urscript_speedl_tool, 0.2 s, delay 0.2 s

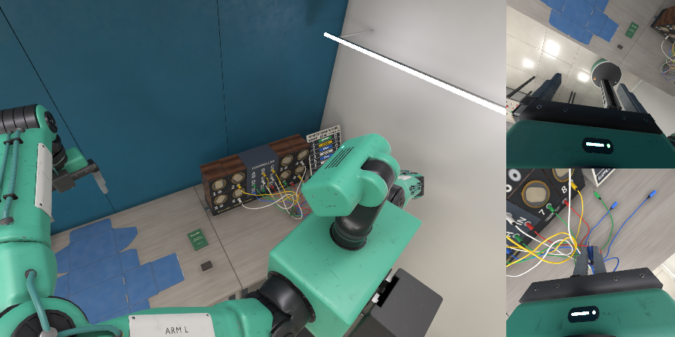R 305 1091 928, 6 87 49, 99 0 -12, 11. L -398 503 398, 0 100 0, 71 0 70, 110. Base. Camera 1283, 1 70 71, 100 -1 0

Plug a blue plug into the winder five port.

speedl(in_tool([-0.098, -0.210, -0.045, 0.17, 0.00, -0.33]), a=5) # right
rq_move(255) # right
speedl(in_tool([0.000, 0.000, 0.000, 0.00, 0.00, 0.00]), a=5) # left
rq_move(0) # left
set_base([0.000, 0.000, 0.00])
